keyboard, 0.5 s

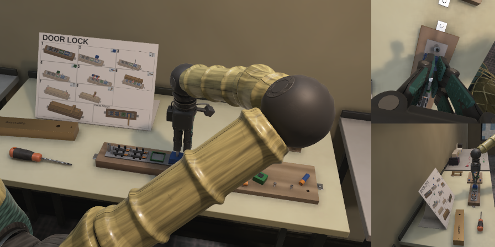R 29 808 925, 0 100 0, -16 0 -99, 7. Base. Camera 910, 3 62 79, 100 -5 0

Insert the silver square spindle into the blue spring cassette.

> f13 x6
